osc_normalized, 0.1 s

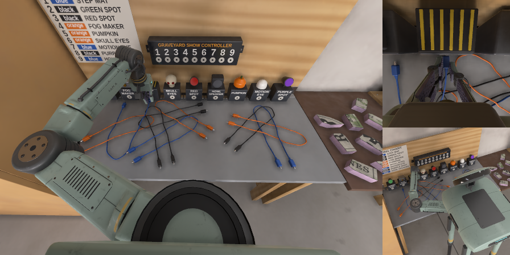R 781 224 42, 25 0 -97, 1 -100 0, 13. Base. Head 1 53. Camera 229 1 541, 60 1 -80, 2 -100 0

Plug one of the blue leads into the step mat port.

[0.012, 0.000, -0.006, 0.000, 0.000, 0.000, 1.00, 0.000, 0.000, 0.000, 0.000, 0.000]
